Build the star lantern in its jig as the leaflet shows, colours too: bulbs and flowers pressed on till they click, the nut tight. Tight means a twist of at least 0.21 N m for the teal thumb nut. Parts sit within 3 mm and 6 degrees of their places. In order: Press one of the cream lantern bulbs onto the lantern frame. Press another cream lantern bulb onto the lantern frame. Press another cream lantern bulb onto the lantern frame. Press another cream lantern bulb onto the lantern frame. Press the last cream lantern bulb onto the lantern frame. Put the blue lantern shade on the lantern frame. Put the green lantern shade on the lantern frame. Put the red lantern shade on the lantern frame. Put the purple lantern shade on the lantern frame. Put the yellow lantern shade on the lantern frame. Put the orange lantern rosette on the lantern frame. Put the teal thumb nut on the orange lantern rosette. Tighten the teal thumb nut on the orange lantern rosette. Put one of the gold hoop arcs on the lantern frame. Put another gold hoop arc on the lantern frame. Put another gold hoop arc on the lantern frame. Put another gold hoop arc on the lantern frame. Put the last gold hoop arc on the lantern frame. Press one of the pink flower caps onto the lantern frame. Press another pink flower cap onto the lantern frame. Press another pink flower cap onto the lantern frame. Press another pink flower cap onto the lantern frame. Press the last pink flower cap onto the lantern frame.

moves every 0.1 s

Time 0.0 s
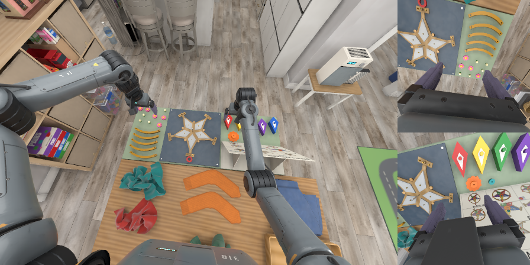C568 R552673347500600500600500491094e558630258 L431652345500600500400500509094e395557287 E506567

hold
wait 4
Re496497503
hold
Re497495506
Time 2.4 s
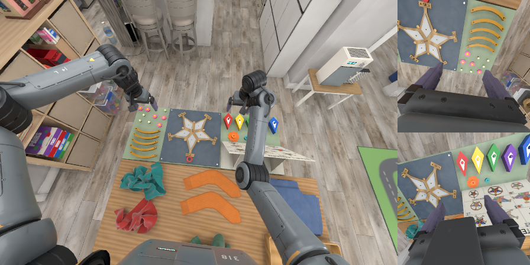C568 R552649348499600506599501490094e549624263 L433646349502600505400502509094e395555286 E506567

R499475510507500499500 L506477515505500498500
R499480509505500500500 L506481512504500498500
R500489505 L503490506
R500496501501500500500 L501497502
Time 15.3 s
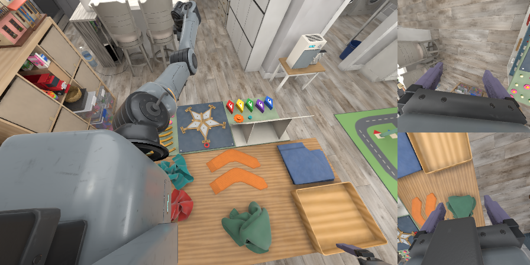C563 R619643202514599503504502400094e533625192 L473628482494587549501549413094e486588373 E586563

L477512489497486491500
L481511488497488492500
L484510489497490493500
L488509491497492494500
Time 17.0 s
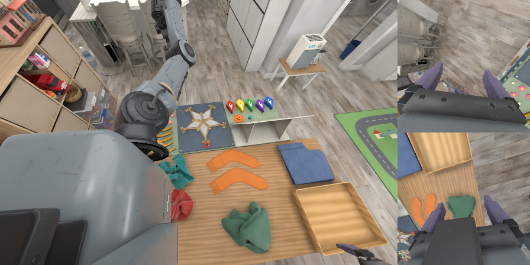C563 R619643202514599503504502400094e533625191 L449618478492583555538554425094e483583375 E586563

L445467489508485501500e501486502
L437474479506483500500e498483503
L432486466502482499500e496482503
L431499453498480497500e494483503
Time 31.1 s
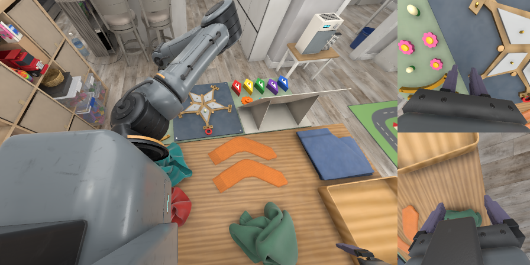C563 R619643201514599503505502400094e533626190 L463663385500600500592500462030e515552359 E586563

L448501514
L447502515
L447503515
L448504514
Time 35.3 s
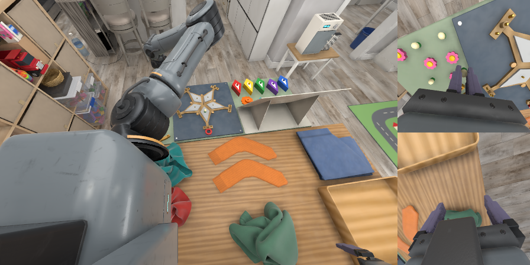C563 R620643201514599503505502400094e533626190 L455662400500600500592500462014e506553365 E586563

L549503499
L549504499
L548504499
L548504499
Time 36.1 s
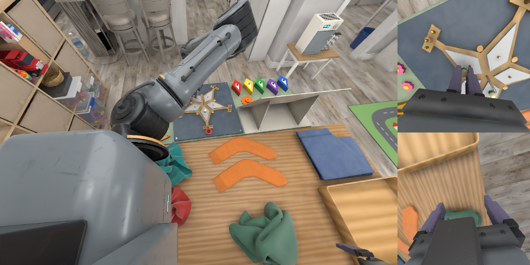C563 R620643201514599503505502400094e533626190 L495666398500600500592500462014e525549350 E586563

L514501500
L505500500
hold
hold
L500501500
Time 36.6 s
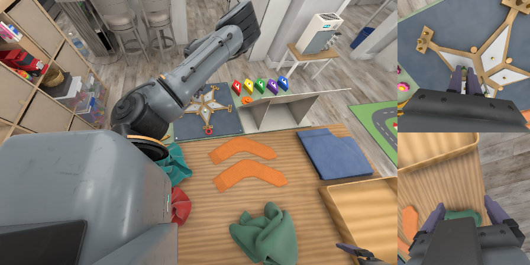C563 R619643201514599503505502400094e533626190 L498666398500600500592500462014e526548348 E586563

L500503500
L500505501
L500505501
L500505500
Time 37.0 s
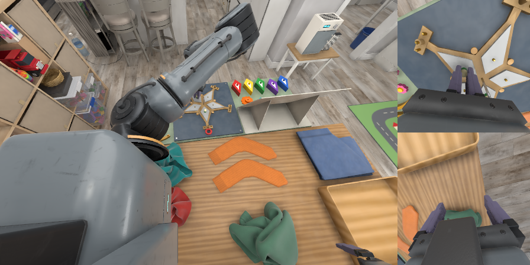C563 R619643201514599503505502400094e533626190 L498668398500600500592500462014e526550349 E586563

L500505500
L500506500
L500506500
L500505500
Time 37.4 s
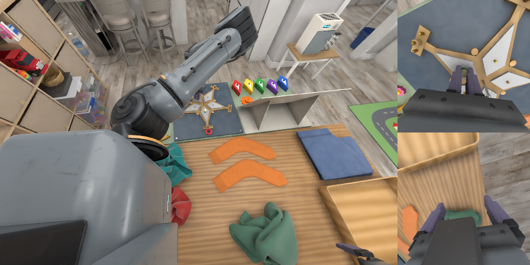C563 R620643201514599503505502400094e533626190 L498670398500600500592500462014e526551350 E586563

L500505500
hold
L500505500501500500500
hold
hold
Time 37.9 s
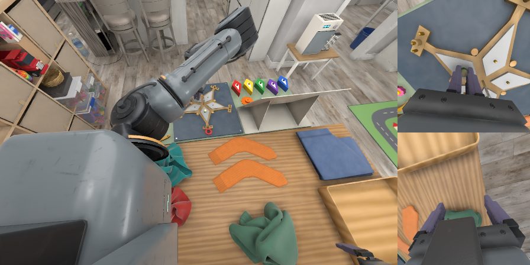C563 R620644201514599503505502400094e533626190 L498670398500600500592500462014e526551349 E586563

L500503500500500500515
L500501500
hold
L500500500
L499497500
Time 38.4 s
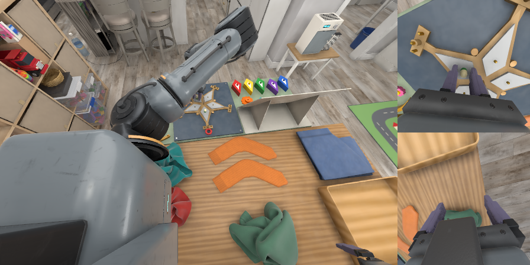C563 R619643201514599503505502400094e533626190 L498670398500600500592500462029e526551350 E586563

L500493500
L500487500
L497483501
L488484503
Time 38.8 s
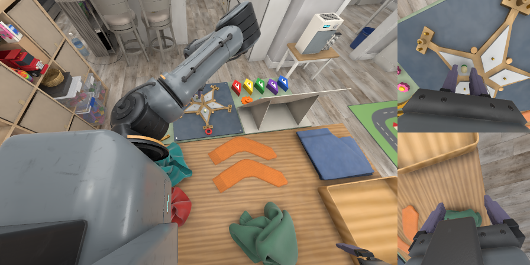C563 R620643201514599503505502400094e533626190 L498666398500600500592500461029e526548348 E586563

L477489506
L464495510
L454499512
L449500514
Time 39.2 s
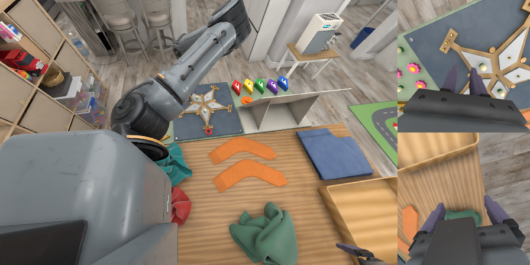C563 R620643201514599503505502400094e533626190 L485662402500600500592500462029e520549355 E586563

L449501514
L449502514
L448504514
L448505513
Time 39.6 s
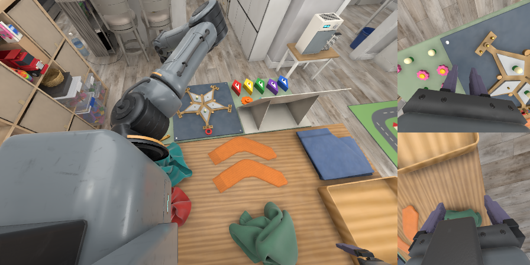C563 R619643201514599503505502400094e533626190 L460663409500600500592500462029e506554366 E586563

L448505513
L449506514
L449506514
L453506512
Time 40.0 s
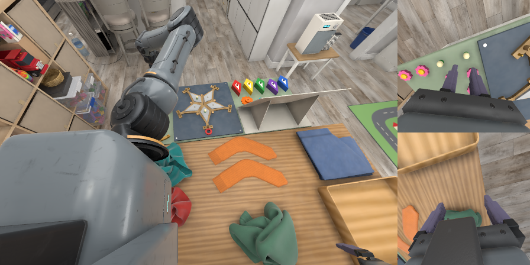C563 R619643201514599503505502400094e533626190 L438665415500600500592500462029e487560374 E586563

L459505511
L473504508
L486502504
L495500501
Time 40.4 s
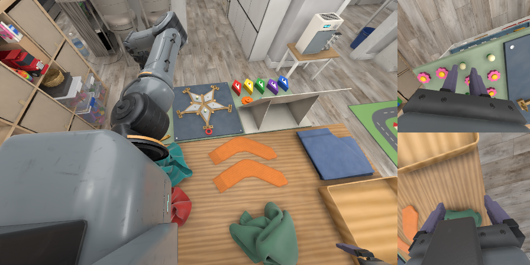C563 R619643201514599503505502400094e533626190 L425667418500600500592500462029e475564376 E586563

L499500500
hold
hold
L500506500
L500513500
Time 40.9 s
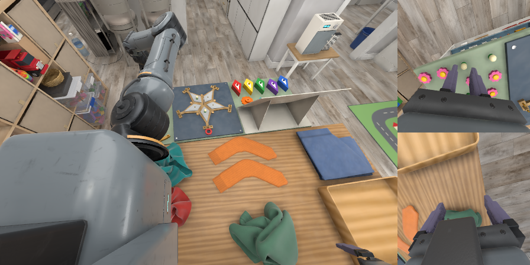C563 R620643201514599503505502400094e533626190 L424668419500600500592500462029e475564376 E586563

L500516500
L500516500
L500514500
L500510500
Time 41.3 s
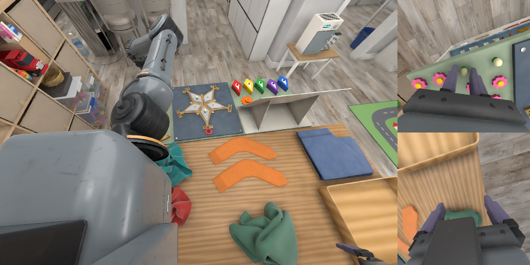C563 R619643201514599503505502400094e533626190 L424675419500600500592500462029e472566377 E586563

hold
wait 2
L500500500500500500470
hold
hold
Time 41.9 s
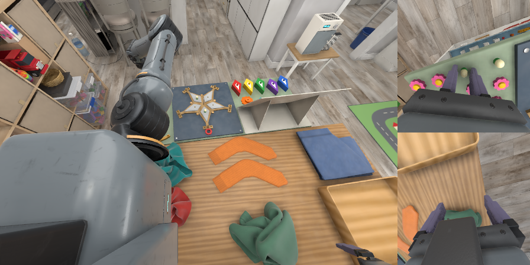C563 R619643201514599503505502400094e533626190 L424676419500600500592500462029e471566377 E586563

hold
hold
hold
hold
hold
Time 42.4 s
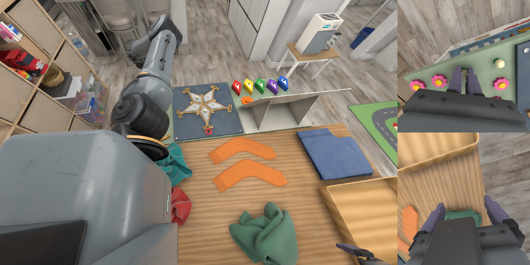C563 R619643201514599503505502400094e533626190 L424676419500600500592500462014e471566377 E586563

L500498500
L501495500
L506488497
L514480492
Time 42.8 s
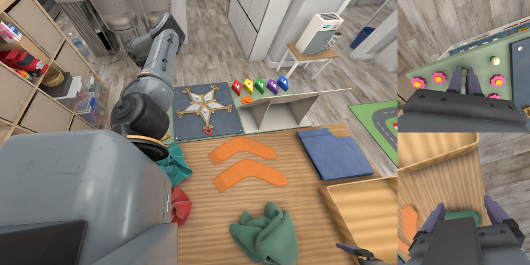C563 R619643201514599503505502400094e533626190 L425673418500600500592500462014e474565376 E586563

L525476487
L534475482
L540480478
L542489477
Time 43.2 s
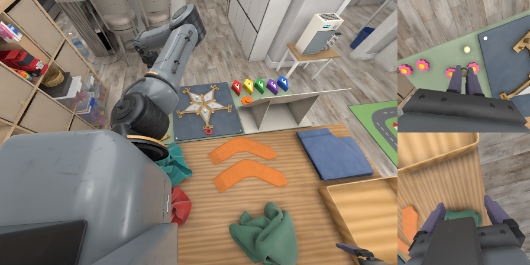C563 R620643201514599503505502400094e533626190 L442663409500600501592500462014e492558372 E586563

L542496477
L542499477
L543501477
L543502478
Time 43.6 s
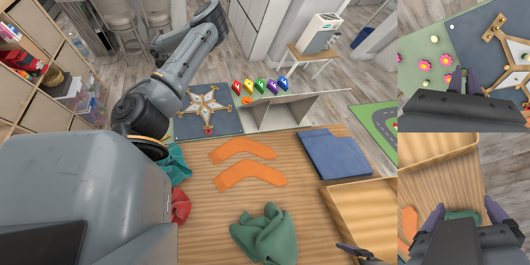C563 R619643201514599503505502400094e533626190 L458662400500600500592500462014e509553364 E586563

L543503477
L542504477
L542504477e526489475
L543504477
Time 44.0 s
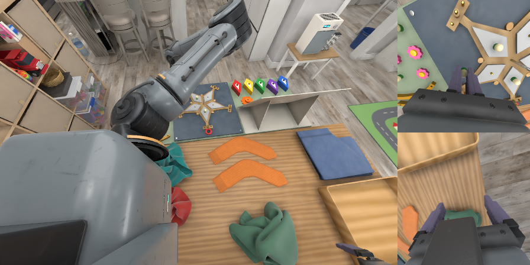C563 R619643201514599503505502400094e533626190 L479664389500600500592500462014e522549353 E586563

L541504479
L537505480
L529504484
L517502491
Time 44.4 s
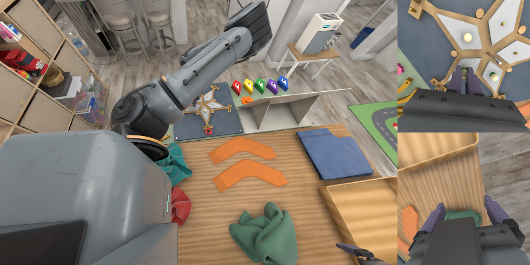C563 R620643201514599503505502400094e533626190 L493666381500600500592500462014e531546342 E586563

L508501496
L503500499
hold
hold
L499501501
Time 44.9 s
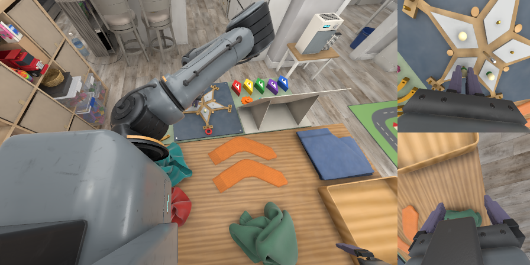C563 R619643201514599503505502400094e533626190 L495666380500600500592500462014e532546340 E586563

L499503501
L500505500
L500506500
L500506500
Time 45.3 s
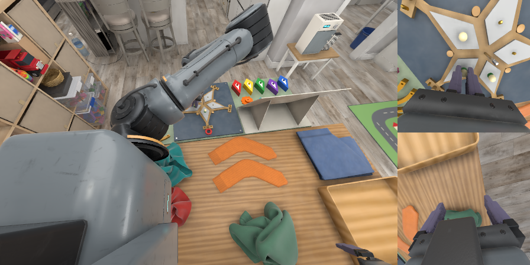C563 R620643201514599503505502400094e533626190 L494668381500600500592500462014e532547341 E586563

L500506500
L500506500
L500505500
L500505500
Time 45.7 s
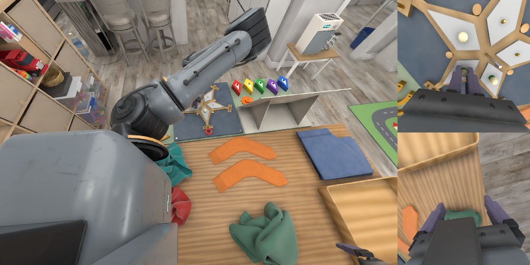C563 R620643201514599503505502400094e533626190 L494670381500600500592500462014e532549342 E586563

hold
hold
L500502500501500500515
L500501500
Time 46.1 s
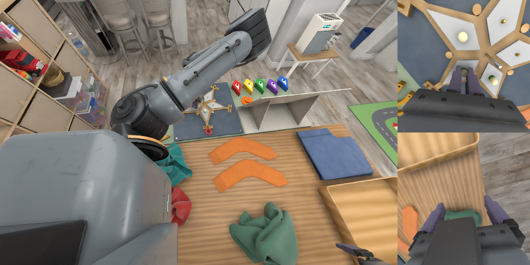C563 R619644201514599503505502400094e533626190 L494670381500600500592500462014e532549342 E586563

hold
L500500500
L499495500
L499489500
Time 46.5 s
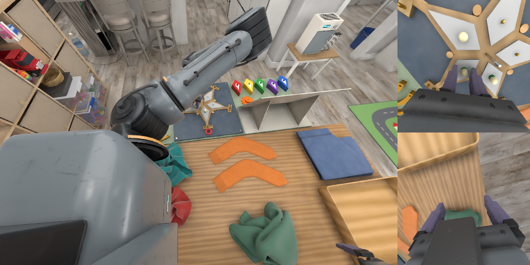C563 R619643201514599503505502400094e533626190 L494669381500600501592500462029e532548341 E586563

L496480500
L490474501
L475478503
L461486505
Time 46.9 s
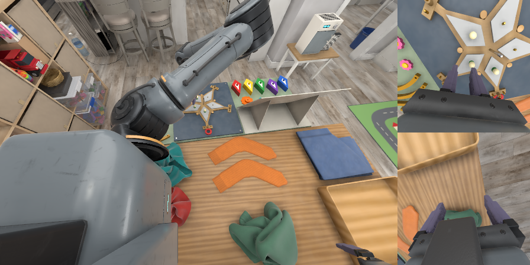C563 R620643201514599503505502400094e533626190 L486659382500600501592501462029e530543341 E586563

L451494505
L447500506
L445505506e467511535
L445507506
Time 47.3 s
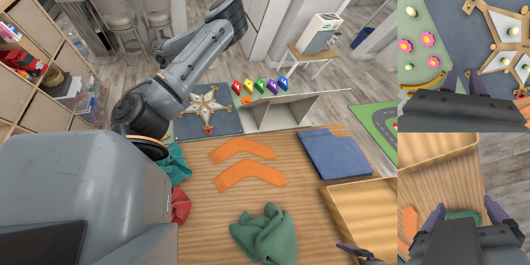C563 R620643201514599503505502400094e533626190 L466659384500600501592500462029e519547354 E586563

L445508506
L445509506
L445510506
L446509506500500500500
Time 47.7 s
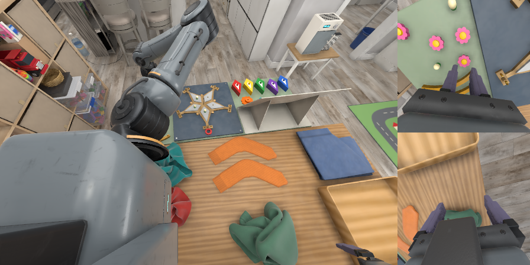C563 R619643201514599503505502400094e533626190 L439664387500600500592500462029e501554368 E586563

L450509505
L456508504
L471506503
L485503502
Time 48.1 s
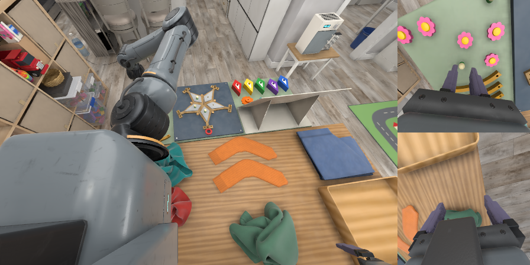C563 R619643201514599503505502400094e533626190 L423667389500600500592500462029e486560374 E586563

L495501501
hold
hold
L500506500
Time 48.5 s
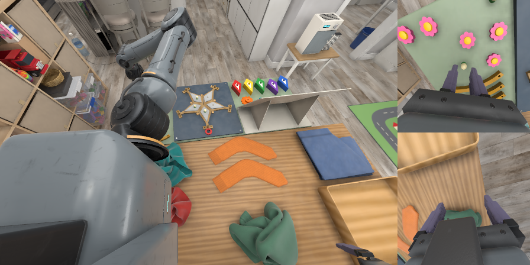C563 R619643201514599503505502400094e533626190 L422667389500600500592500462029e484560374 E586563

L499513500
L499517500
L501517500
L501513500
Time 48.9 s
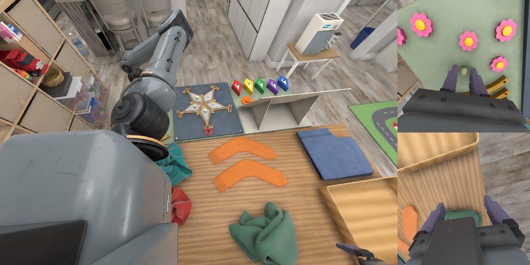C563 R619643201514599503505502400094e533626190 L422674389500600500592500462029e481562375 E586563

L500509500
hold
L500501500
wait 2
L500500500500500500470
hold
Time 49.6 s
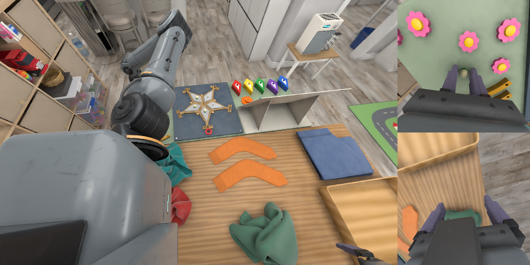C563 R619643201514599503505502400094e533626190 L422676389500600500592500462029e480562375 E586563

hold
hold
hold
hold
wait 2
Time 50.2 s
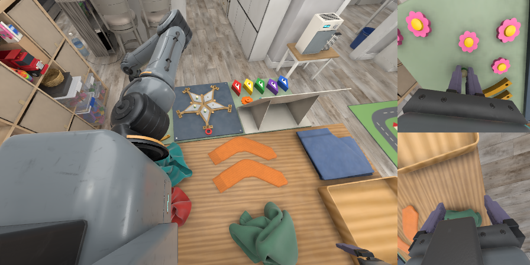C563 R619643201514599503505502400094e533626190 L422676389500600500592500462015e480562375 E586563

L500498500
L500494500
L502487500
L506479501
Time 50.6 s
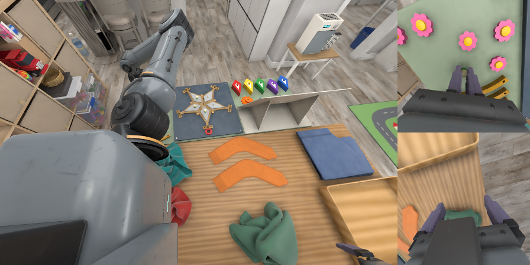C563 R619643201514599503505502400094e533626190 L423672389500600500592500462015e482562375 E586563

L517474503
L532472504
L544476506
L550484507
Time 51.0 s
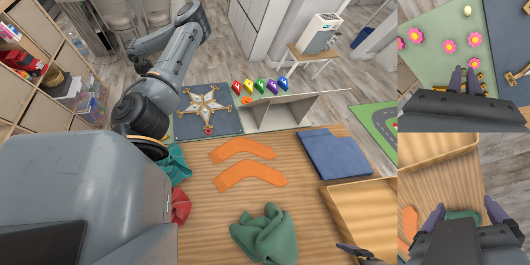C563 R619643201514599503505502400094e533626190 L435662391500600501592500462016e496556370 E586563

L552492507
L553497507
L553499506
L553500507
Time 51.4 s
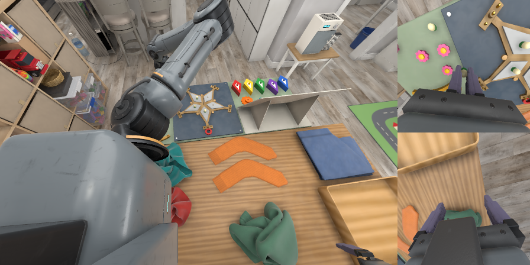C563 R619643201514599503505502400094e533626190 L461659394500600500592500462015e511549361 E586563

L553501508
L553501507
L553501507
L553503507
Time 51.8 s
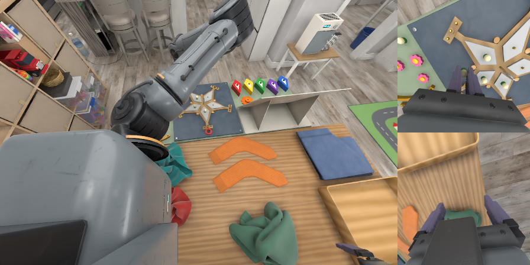C563 R619643201514599503505502400094e533626190 L482660397500600500592500462015e522546352 E586563

L553506507
L553507507
L550507507
L546507507
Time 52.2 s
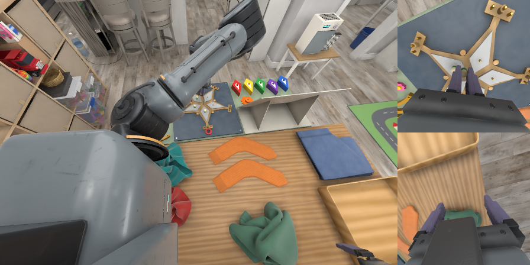C563 R620643201514599503505502400094e533626190 L505663399500600500592500462015e528546346 E586563

L536506505
L522506503
L510505501
L503503501
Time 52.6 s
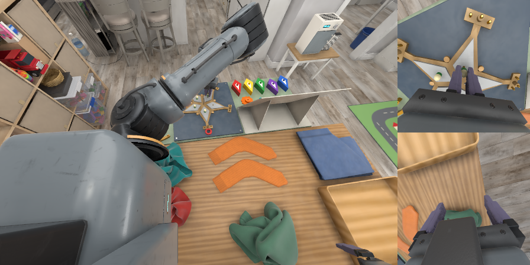C563 R619643201514599503505502400094e533626190 L516665401500600500592500462015e530548344 E586563

hold
L499501500
hold
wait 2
L500501500
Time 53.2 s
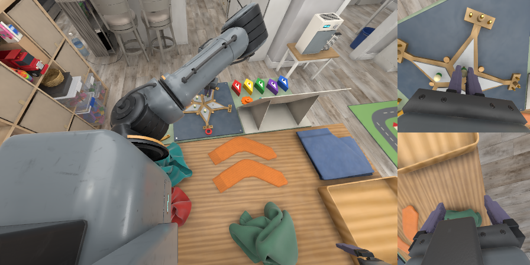C563 R619643201514599503505502400094e533626190 L516666401500600500592500462015e530548344 E586563

L500503500
L500505500
L500506500
L500506500
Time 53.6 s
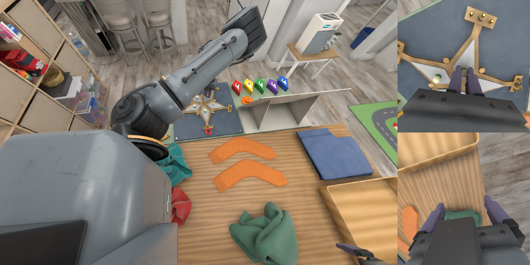C563 R619643201514599503505502400094e533626190 L516667401500600500592500462015e530550345 E586563

L501506500
L501505500
L500505500
L500505500
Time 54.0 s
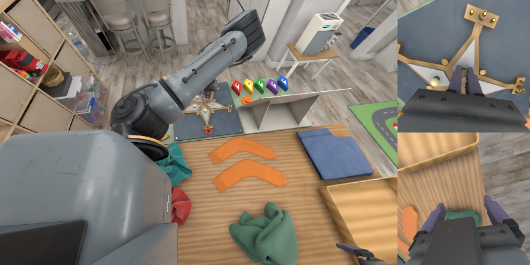C563 R619643201514599503505502400094e533626190 L516670401500600500592500462015e530551345 E586563

L500505500
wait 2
L500502500500500500515
L500501500
hold
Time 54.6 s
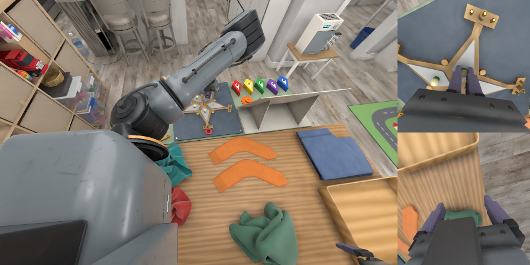C563 R619644201514599503505502400094e533626190 L516670401500600500592500462015e529551345 E586563

L500500500
L500497500
L500493500
L499487500
